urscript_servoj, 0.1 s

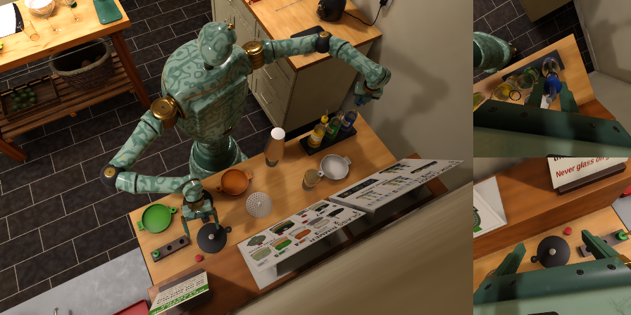R joints 86 77 -88 126 71 -91 -73, 478 -399 201, 58 -27 -77, -41 -91 1, 110. L joints 111 60 -99 67 135 -128 -1, 499 515 278, -8 11 -99, 79 61 0, 29. Torso joints 375. Base. Camera 784 -475 1444, -34 28 -90, 65 76 0
servoj([1.4933, 1.3521, -1.5408, 2.2051, 1.2442, -1.5861, -1.2784]) # right
rq_move(0) # right
servoj([1.9311, 1.0494, -1.7319, 1.1773, 2.3559, -2.2284, -0.0165]) # left
rq_move(188) # left
set_torso([0.375])
set_base([0.000, 0.000, 0.0000])

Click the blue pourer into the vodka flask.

servoj([1.9295, 1.0433, -1.7340, 1.1697, 2.3557, -2.2314, -0.0164]) # left
rq_move(255) # left
set_base([0.000, 0.000, -0.0002])
